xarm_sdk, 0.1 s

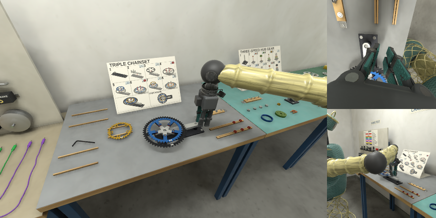R 642 -147 954, 0 0 -100, -99 -15 0, 21. Base. Camera 138 4 1383, 81 5 -59, 6 -100 0
arm.set_servo_cartesian([642.2, -146.6, 954.1, 179.8, 0.0, -81.3])
arm.set_gripper_position(160)
base.move(0.0, 0.0, 0.0)

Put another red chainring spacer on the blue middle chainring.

arm.set_servo_cartesian([655.6, -185.3, 954.8, 179.8, 0.0, -99.3])
arm.set_gripper_position(183)
